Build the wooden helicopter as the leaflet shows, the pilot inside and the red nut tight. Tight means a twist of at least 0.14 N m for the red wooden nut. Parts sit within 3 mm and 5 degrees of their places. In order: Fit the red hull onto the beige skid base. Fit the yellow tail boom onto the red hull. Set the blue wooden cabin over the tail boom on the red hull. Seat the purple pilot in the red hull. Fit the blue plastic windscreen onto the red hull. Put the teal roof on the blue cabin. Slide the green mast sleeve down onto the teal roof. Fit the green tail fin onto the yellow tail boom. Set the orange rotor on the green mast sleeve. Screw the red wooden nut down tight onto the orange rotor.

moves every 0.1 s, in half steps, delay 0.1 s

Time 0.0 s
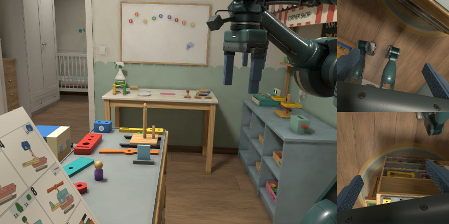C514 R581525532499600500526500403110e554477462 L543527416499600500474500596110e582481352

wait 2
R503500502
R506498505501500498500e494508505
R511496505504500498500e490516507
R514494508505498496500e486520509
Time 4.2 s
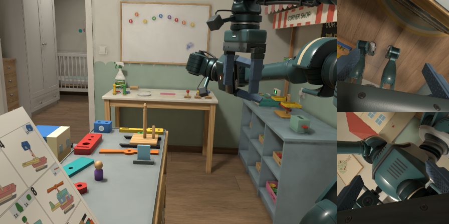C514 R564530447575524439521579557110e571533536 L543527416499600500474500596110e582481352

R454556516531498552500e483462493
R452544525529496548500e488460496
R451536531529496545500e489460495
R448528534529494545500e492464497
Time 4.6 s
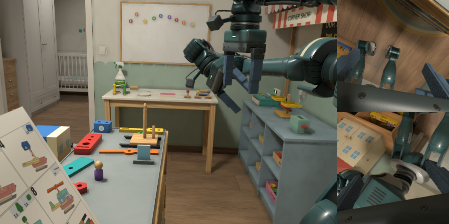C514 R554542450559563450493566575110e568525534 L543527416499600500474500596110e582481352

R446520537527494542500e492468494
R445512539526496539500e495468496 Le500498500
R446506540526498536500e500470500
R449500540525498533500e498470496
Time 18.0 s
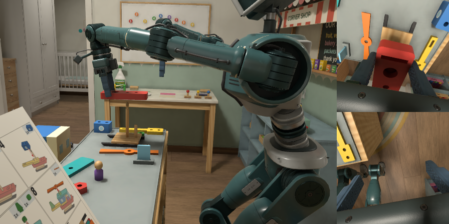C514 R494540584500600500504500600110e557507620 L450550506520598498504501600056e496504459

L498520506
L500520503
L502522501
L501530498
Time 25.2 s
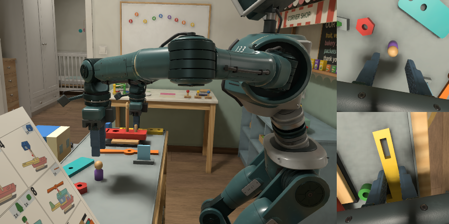C514 R470595539500600500505500600022e520525592 L455575432500600500504500600046e511510382

hold
hold
R500478500
R500458500500494500500
R499448494500472500500
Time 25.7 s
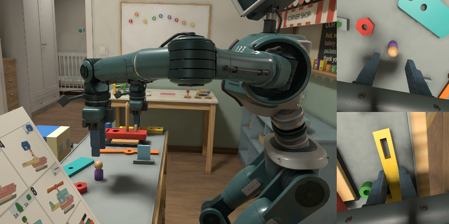C514 R469592539500600500505500600021e520525593 L455575432500600500504500600046e511510382

R501452488501450498500
R502460487501436498500
R502466487500428500500
R503470485500424500500
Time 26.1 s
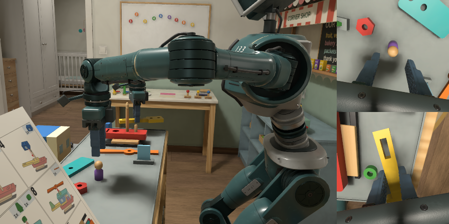C514 R470583537500600500466500594021e520520592 L455575432500600500504500600046e511510382

R503472485501424498500
R502472487503424500500
R501472486501426498500e494482491
R502470484501426498500e496478492
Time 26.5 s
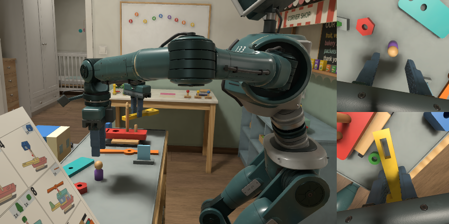C514 R470577534500600500421500561021e519517591 L455575432500600500504500600046e511510382

R503470485500426500500
R502472487501426498500
R502470487501426498500
R502472487501426498500
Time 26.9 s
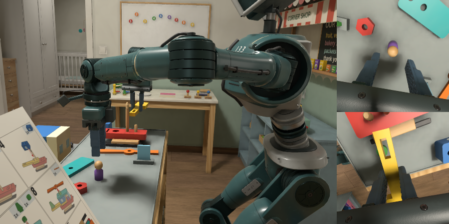C514 R471570531500600500400500510021e518514589 L455575432500600500504500600046e511510382

R503472485500424500500
R502470484500424500500
R502470487501424498500
R502472487501426498500
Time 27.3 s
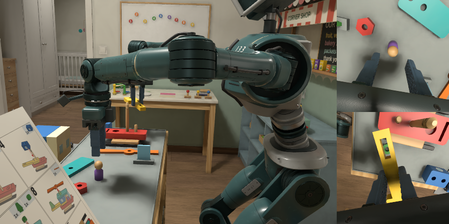C514 R471564527500600500411500455021e517512587 L455575432500600500504500600046e511510382

R502472487502426501500
R502470484502424501500
R502470484501426498500
R502472487501430498500
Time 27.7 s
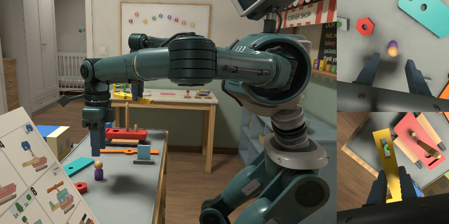C514 R472557524500600500449500414021e516509585 L455575432500600500504500600046e511510382

R501476488501434498500
R501482491500448500500
R500486493500464500500
R501492496500480500500
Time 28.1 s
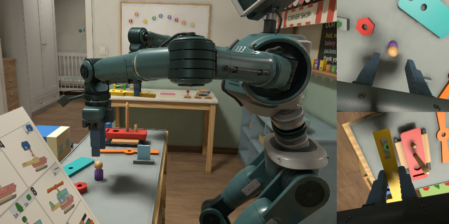C514 R472553522500600500490500400021e515508583 L455575432500600500504500600046e511510382

hold
R500500500
hold
R503500500
R515500486
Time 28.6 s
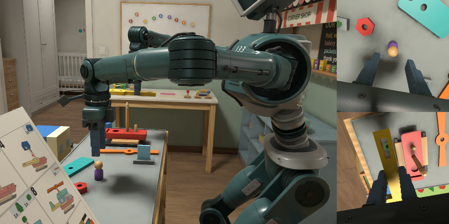C514 R472552522500600500496500400021e515507582 L455575432500600500504500600046e511510382

R528500471
R539500459
R546500454498502499500e493490483
R547500452
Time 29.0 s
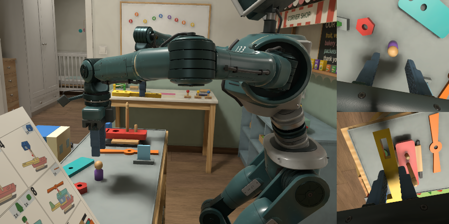C514 R479552515500600500495500400021e514507581 L455575432500600500504500600046e511510382

R544502456
R533508467
R520514480
R510520490
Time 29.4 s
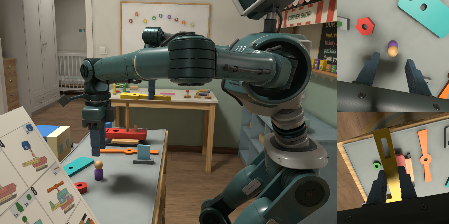C514 R487553507501600500495500400021e512506577 L455575432500600500504500600046e511510382

R504522495
R500522500
R499522502
R500532500
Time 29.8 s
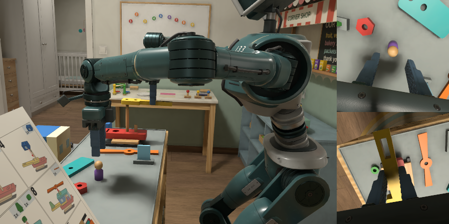C514 R488558506501600500495500400021e512508576 L455575432500600500504500600046e511510382

R500544500
R500558500
R500564500498500499500
R500558500
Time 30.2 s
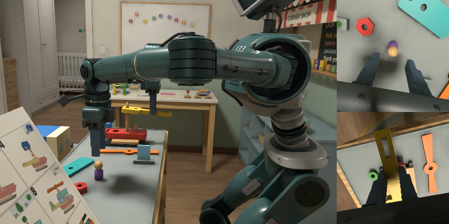C514 R488568506501600500494500400021e511513577 L455575432500600500504500600046e511510382

R500550500
R500538500
R500530500
R498528499
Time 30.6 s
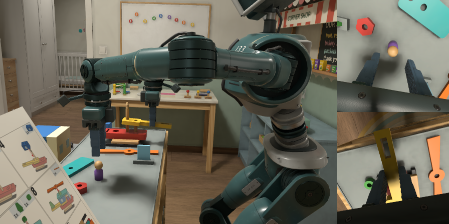C514 R488579506501600499494499400021e511519577 L455575432500600500504500600046e511510382

R500528500
R500526500
R500518500
R500508500
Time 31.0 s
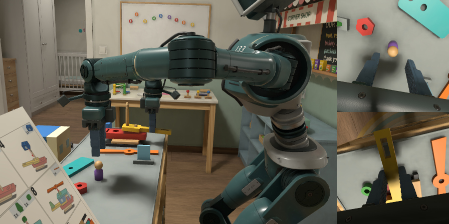C514 R488584506501600499494499400021e511522577 L455575432500600500504500600046e511510382

hold
hold
R500502500500500500511
hold
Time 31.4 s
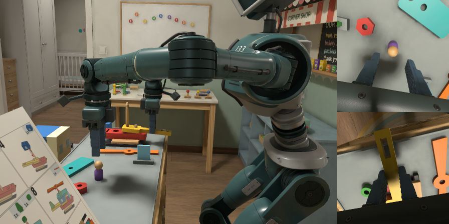C514 R488585506501600499494499400022e511522577 L455575432500600500504500600046e511510382

hold
hold
R500488500
R500468500
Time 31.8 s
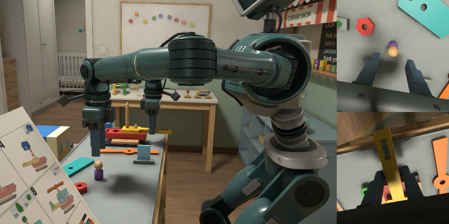C514 R488585506501600499494499400032e511523577 L455575432500600500504500600046e511510382

R492454511502500501538
R482454532500500503500
R469468557501500506500
R455486576500500507500
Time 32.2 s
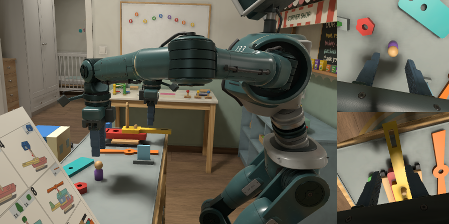C514 R485576510499600499494499400047e512518579 L455575432500600500504500600046e511510382

R442502584501502508500
R431506581501502508500
R423506573502500511500
R414506561502500511500
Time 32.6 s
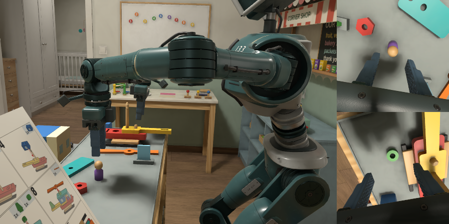C514 R472576528493600500493499400070e517518589 L455575432500600500504500600046e511510382

R406506548502502511500
R401506535502502511500
R400504522502500511500
R400504512503500510500
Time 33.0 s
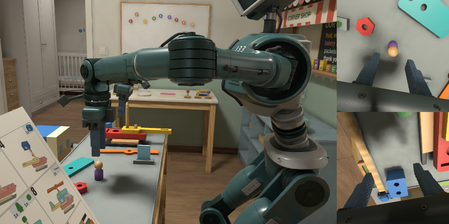C514 R452577538486599501493500400070e517519588 L455575432500600500504500600046e511510382

R413502504501502508500
R436502500
R463500500501500506500
R484500498
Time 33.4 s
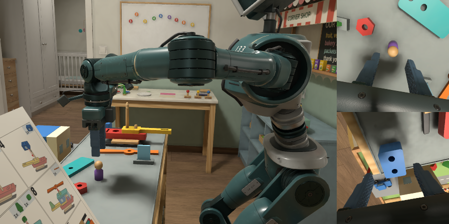C514 R436578539482598501492500400070e511520577 L455575432500600500504500600046e511510382

hold
hold
hold
R500520500500502500500
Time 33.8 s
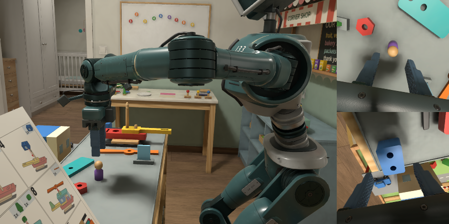C514 R435578539480598502492500400070e511520575 L455575432500600500504500600046e511510382

R501540498498504499500
R501548498
R500544500
R500538500
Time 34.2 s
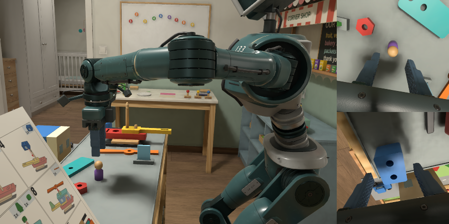C514 R435586539481598502490500400070e510523574 L455575432500600500504500600046e511510382

R500526500
R500514500
R500504500
hold
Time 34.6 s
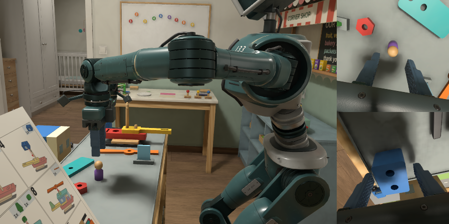C514 R435591539481598502490500400070e510526574 L455575432500600500504500600046e511510382

R500500500500502500460
R500500500500502500460
R500500500500500500460
R500500500500498500460
R500500500500500500460
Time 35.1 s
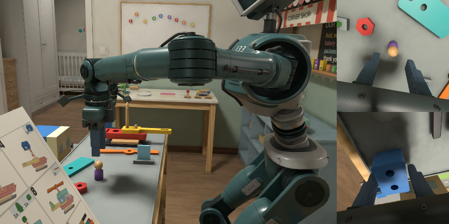C514 R435591539481598502490500401048e510526574 L455575432500600500504500600046e511510382

R500500500500500500490
R500500500500500500490
R500500500500500500490
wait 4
R501478498
R505454496
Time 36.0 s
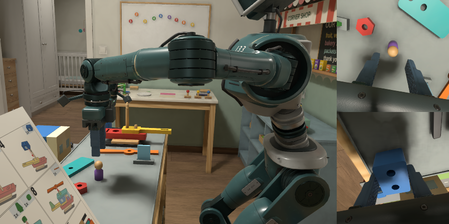C514 R435591539481598502490500401048e510526574 L455575432500600500504500600046e511510382

R516432485
R530422472500498500500
R541418460
R548418454500498500500e508448513
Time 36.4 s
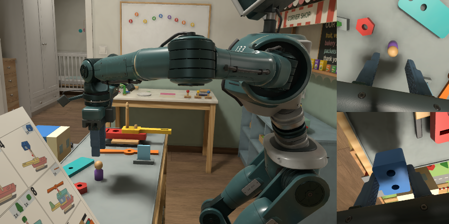C514 R439576535480598502491500400048e511520577 L455575432500600500504500600046e511510382

R552418451500498500500e505448506
R552418451500496500500
R548422454
R546428457
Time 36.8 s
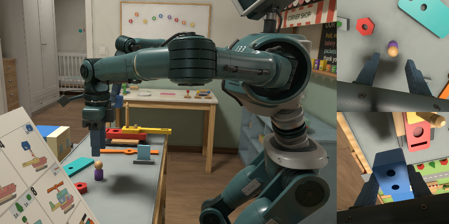C514 R449560525479598501493500400048e512510578 L455575432500600500504500600046e511510382

R537444465501498498500
R525460476
R512478487
hold
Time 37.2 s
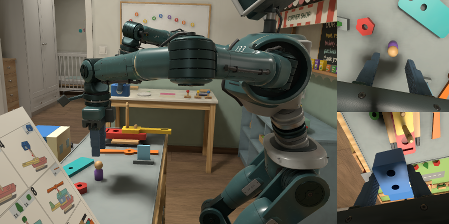C514 R457547518480598502494501400048e513503576 L455575432500600500504500600046e511510382

hold
hold
R516502485
R532502469
R542502459497498500500
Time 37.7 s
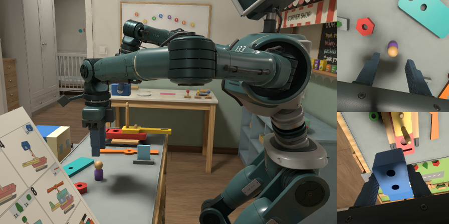C514 R459547516480598502494500400048e512502576 L455575432500600500504500600046e511510382

R543504457
R533510467
R522514479
R510518490
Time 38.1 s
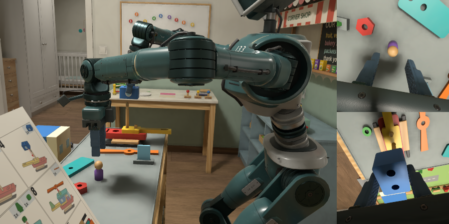C514 R467548508480598501495500400048e512502574 L455575432500600500504500600046e511510382

R504520495
R501522498
R500524500
R500534500
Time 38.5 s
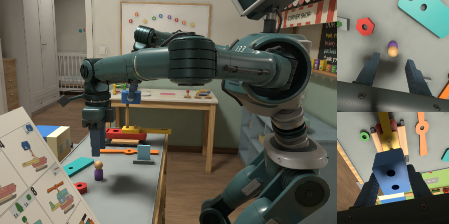C514 R468552506480598501495499400048e511504574 L455575432500600500504500600046e511510382

R501546498
R500558500
R500564500
R501558498
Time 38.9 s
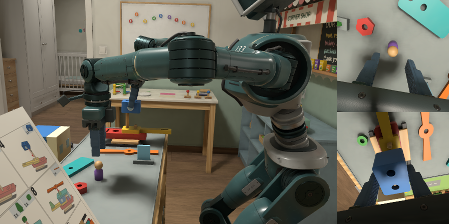C514 R468562507480598501494500400048e511509574 L455575432500600500504500600046e511510382

R501548498
R501536498
R501526498
R500520497
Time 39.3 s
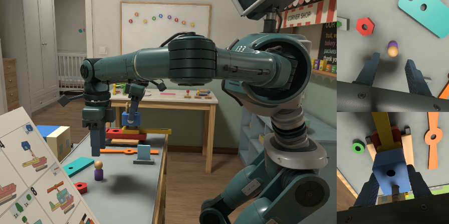C514 R468573507480598501494500400048e510514574 L455575432500600500504500600046e511510382

R500516497
R501510498
hold
R501502498
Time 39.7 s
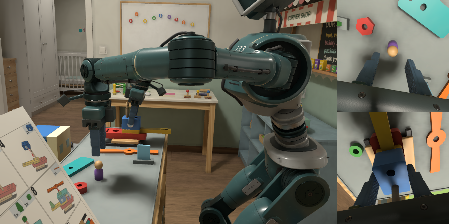C514 R468576507480598501494500400048e510516574 L455575432500600500504500600046e511510382

hold
R500500500500500500500
hold
hold
hold
R500500500500500500511
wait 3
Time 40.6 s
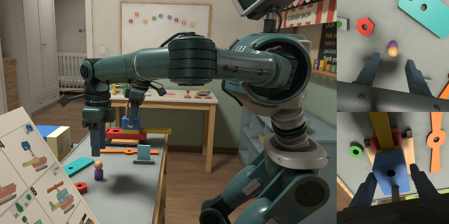C514 R468576507480598501494500400059e510516574 L455575432500600500504500600046e511510382

R500498500 L500502500
R500484500 L498514499
R500464500498500499500 L497530498
R500442503498502499500 L497542498501500498500
R501428508500506500503 L498548499
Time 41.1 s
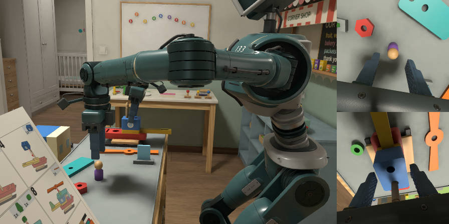C514 R469572507480598501494500400059e510514574 L454578432500600500504500600046e511511383

R508426520501516498500 L500546500
R513432534500526497500 L500542500
R519442556497542493500 L500536500
R525458578496558492500 L500526500500500500460
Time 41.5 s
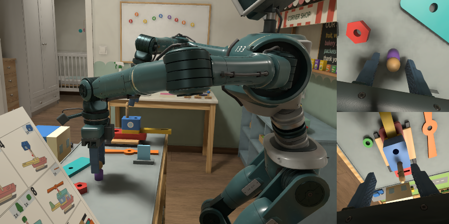C514 R470557511481598503483499401062e512507577 L454588432500600500504500600046e509516384

R533476591496568492500 L502514501500500500460
R536490597496574492500 L500504500500500500460
R536498597494576491500 L500500500500500500467
R534500596493576493500
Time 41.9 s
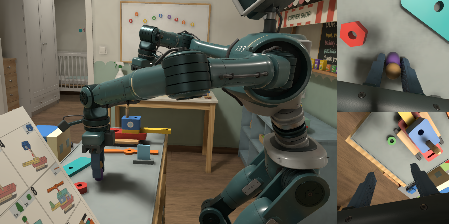C514 R476551527488599506445499416062e520504590 L454592432501600500504500600028e509517384

R535500595492576494500
R535502595491574496500e568506569
R535506592491572496500e574508565
R531510587491568499500e572514557
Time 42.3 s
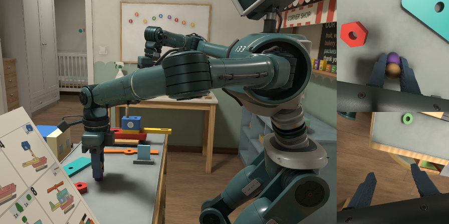C514 R484551550497600504406499465062e532506605 L454592432501600500504500600023e509517384

R522518562493552500500e555516540
R511526535496530499500e532510521
R504522515498512499500e513510509
Re503504502
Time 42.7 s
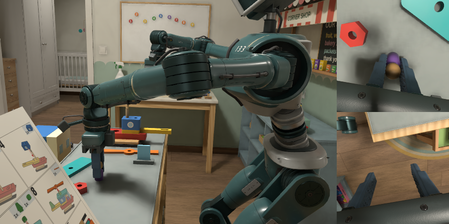C514 R489555564499600499400499503062e544509614 L454592432501600500504500600023e509517384

R502502501
hold
L500498500
L499482502
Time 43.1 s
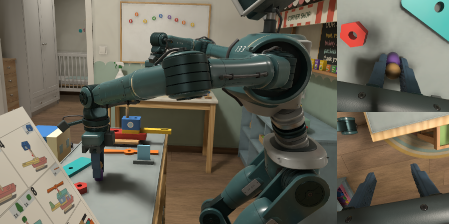C514 R490556564499600499400499505062e545510615 L454592432501600500504500600023e509517384

L496462505
L486454529
L472462559500502500500
L460472582e452486569
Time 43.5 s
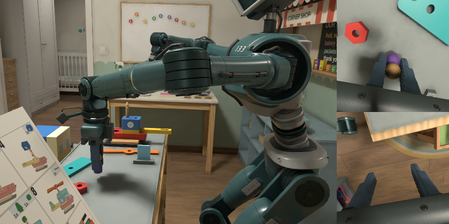C514 R490556564499600499400499505062e545510615 L454586433500600500504500600023e508515385

L456480592499500502500e451488581
L459484598e454496588
R500500500 L465486600e463498589
L475484603
